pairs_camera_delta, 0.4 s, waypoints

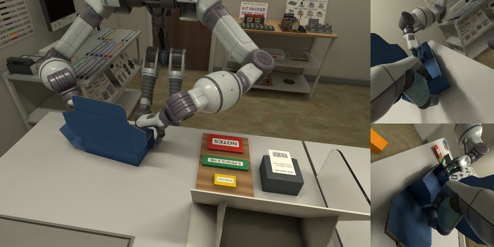R -383 64 958, -11 98 19, 98 13 -14, 0, tips 24 46 133, 28 64 135, 9 55 78. L -148 75 943, -14 79 60, 96 27 -13, 22, tips 21 -27 153, 24 -88 155, 9 -52 89. Base. Camera 681, 3 -79 -61

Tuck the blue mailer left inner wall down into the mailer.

R: position x=+0 y=+3 z=+0 rotation rx=+0.4 ry=-0.1 rz=+0.0 grip=+1 thumb thumb_x=+2 thumb_y=+20 thumb_z=-11 index index_x=+5 index_y=-20 index_z=-16 middle middle_x=+0 middle_y=+0 middle_z=+0 | L: position x=+0 y=-4 z=-4 rotation rx=+0.7 ry=+0.7 rz=-0.4 grip=+3 thumb thumb_x=+0 thumb_y=+0 thumb_z=+0 index index_x=-1 index_y=+0 index_z=+0 middle middle_x=-1 middle_y=-6 middle_z=+17 | base forward=+0 left=+0 turn_left=+0.0
